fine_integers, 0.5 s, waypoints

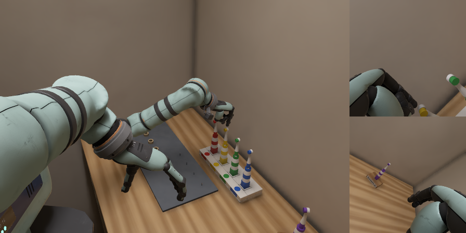R 341 34 1205, 0 0 -100, 100 0 0, 81, tips 13 -10 103, 18 89 104, 3 90 105. L 515 541 1012, 17 10 -98, -84 -51 -19, 0, tips 17 -37 68, 14 -41 105, 5 -37 63. Base. Camera 423 -310 1586, -10 84 -54, 99 10 -2
34100,3384,120528,22194,22219,-75,8060,1259,-1034,10330,1784,8898,10428,338,8962,10528,51453,54124,101158,-25850,14619,-1476,0,1734,-3695,6784,1436,-4060,10474,470,-3682,6283,0,0,0

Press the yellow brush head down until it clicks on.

34151,3290,120491,22204,22228,-27,8060,1258,-1031,10331,1784,8896,10429,337,8961,10529,51633,54231,99905,-25882,14681,-1420,0,1800,-3731,6763,1340,-4097,10481,470,-3654,6296,1,-2,-2
